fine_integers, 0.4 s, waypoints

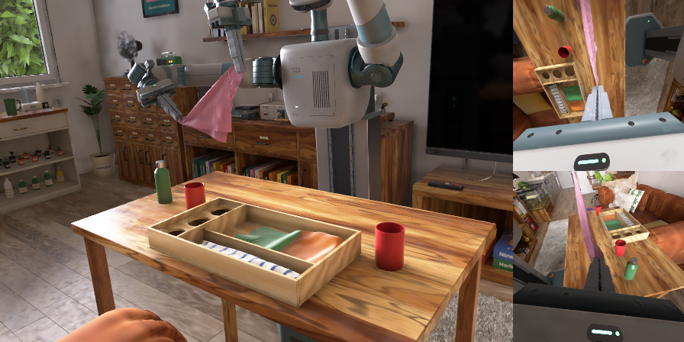R 501 -328 250, 11 85 -52, 94 -27 -23, 2. L 486 -41 400, 0 20 -98, -100 0 0, 2. Base. Camera 1425 802 460, -73 -63 -28, -64 77 -6
50062,-32832,25029,-18654,-12256,-8227,182,48640,-4124,39969,-21167,21199,2086,180,0,0,0

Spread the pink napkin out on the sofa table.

50089,-32770,24892,-18644,-12288,-8222,265,48725,-4022,40033,-21155,21148,2164,0,-3,-7,-3
